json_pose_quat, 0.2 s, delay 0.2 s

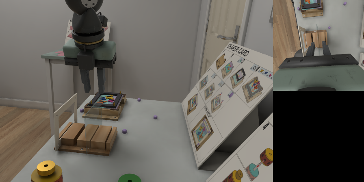R 414 -346 161, 29 0 -96, 0 -100 0, 26. Base. Camera -117 -504 342, 94 9 -32, 11 -99 5
{"arm": {"position": [0.414, -0.346, 0.161], "rotation": [0.000, -0.989, -0.001, -0.148], "gripper": 0.026}, "base": [0.000, 0.000, 0.000]}

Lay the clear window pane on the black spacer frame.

{"arm": {"position": [0.416, -0.342, 0.133], "gripper": 0.021}}
